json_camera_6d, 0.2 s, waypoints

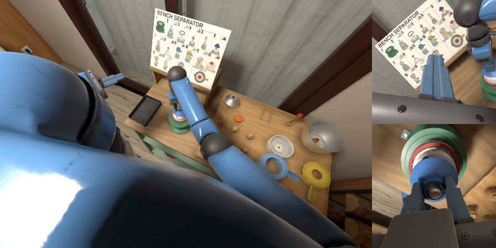R -35 -90 788, 1 46 89, 95 -27 13, 33. L -235 -166 528, 71 -51 49, 39 86 33, 0. Base. Camera 852, 0 -44 -90
{"right": {"position": [-0.035, -0.090, 0.788], "rotation": [-0.302, -0.847, 0.437, 0.953, -0.271, 0.133], "gripper": 0.033}, "left": {"position": [-0.235, -0.166, 0.528], "rotation": [0.587, 0.040, -0.809, 0.390, 0.862, 0.326], "gripper": 0.000}, "base": [0.000, 0.000, 0.000]}

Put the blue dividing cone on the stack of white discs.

{"right": {"position": [-0.034, -0.089, 0.788], "rotation": [-0.302, -0.848, 0.436, 0.953, -0.271, 0.133], "gripper": 0.030}, "left": {"position": [-0.235, -0.166, 0.528], "rotation": [0.587, 0.041, -0.809, 0.389, 0.862, 0.326], "gripper": 0.000}, "base": [0.000, 0.000, 0.000]}
